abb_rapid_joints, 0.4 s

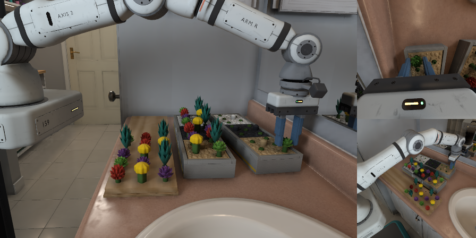R joints 2 69 45 0 66 72, 801 -21 79, 0 1 -100, -96 -27 -1, 33. Torso joints 553. Base. Camera 577 -630 302, -8 96 -28, 100 9 2
MoveAbsJ [1.8,68.6,44.7,0.4,66.5,72.4], vmax, fine, tool0;
g_MoveTo 33.0;
Set_torso [553.5];
Set_base [0.0,0.0,0.0];

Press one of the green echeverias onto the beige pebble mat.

MoveAbsJ [1.8,68.6,44.6,0.2,66.9,72.5], vmax, fine, tool0;
g_MoveTo 44.0;
Set_base [0.1,0.0,0.0];
